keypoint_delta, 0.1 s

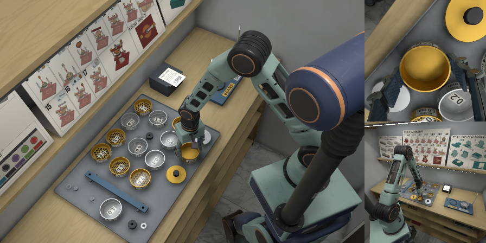R 26 1216 742, 0 100 1, -89 0 -45, 78. Base. Camera 1252, 0 81 59, 100 0 0

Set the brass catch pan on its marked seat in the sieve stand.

R501486501494500497506500503 B500500500
